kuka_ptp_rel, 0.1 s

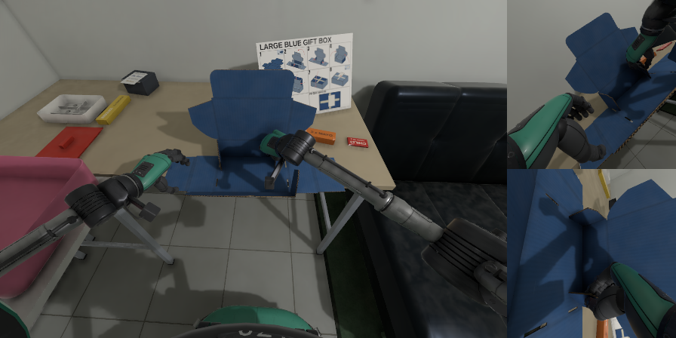R joints 47 25 -59 92 17 -58 -3, 582 -43 854, 43 -32 -84, 61 79 2, 0, tips 14 38 123, 20 50 125, 3 51 124, -12 53 120, -30 46 108. L joints -19 60 -3 128 17 -25 41, 452 235 894, 44 -19 -88, -85 24 -48, 63, tips 15 -8 124, 21 -86 125, 4 -85 125, -13 -86 121, -28 -88 109. Torso joints 281. Base. Head 3 45. Camera 115 6 1332, 65 4 -76, 6 -100 0

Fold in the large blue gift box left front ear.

R: PTP_REL {A1 -0.04, A2 -0.01, A3 -0.02, A4 -0.12, A5 0.00, A6 0.12, A7 -0.01}
L: PTP_REL {A1 -1.06, A2 -9.15, A3 -0.62, A4 -1.04, A5 -8.47, A6 0.56, A7 -0.33}
L: GRIP(63.1)
